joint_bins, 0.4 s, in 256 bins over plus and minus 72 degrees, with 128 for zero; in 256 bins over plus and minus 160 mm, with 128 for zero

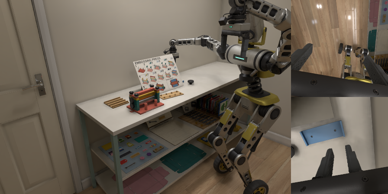R joints 54 104 -62 67 -79 87 -54, 233 -696 142, 0 1 -100, 31 -95 -1, 26. L joints -34 146 51 58 129 -112 16, 458 317 442, 0 0 -100, 0 -100 0, 110. Torso joints 369. Base. Camera 1109 1042 622, -30 -88 -38, -94 34 -5

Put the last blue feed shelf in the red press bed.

124 118 123 119 128 119 125 60 128 128 128 128 128 128 128 255 128 128 128 128
